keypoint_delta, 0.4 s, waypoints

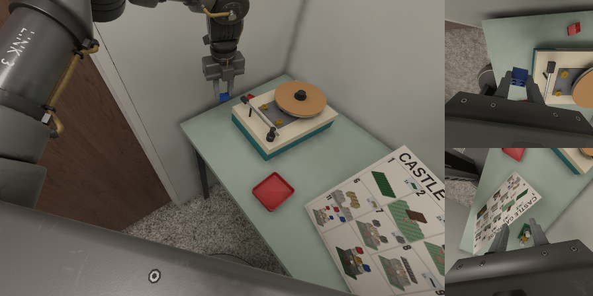R 396 221 173, 0 100 0, 21 0 98, 43. L 3 432 512, 0 100 0, 96 0 30, 30. Base. Camera 626, 0 82 57, 100 0 0

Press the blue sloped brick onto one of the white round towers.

R500500500 L500500500471501491528500509 B500500469
